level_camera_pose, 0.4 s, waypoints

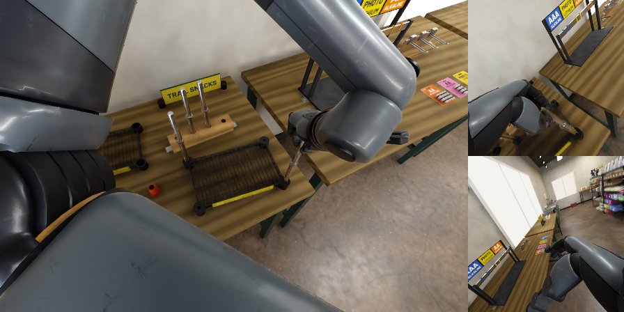R 501 232 134, -26 53 81, 95 0 31, 96, tips 17 -13 122, 29 106 123, 6 107 125, -18 107 121. L 162 405 281, 2 100 1, 14 1 -99, 6, tips 17 -39 123, 25 -64 125, 6 -60 123, -14 -43 57. Base. Camera 643, 0 85 53, 100 0 0
R625558284474553581595500531096t500500500i500500500m500500500r500500500 L541601320502600501514501401006t500500500i500500500m500500500r500500500 B500500500

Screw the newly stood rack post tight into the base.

R625558283 L541601320503600502485502401008t500502500i500499500m500498500
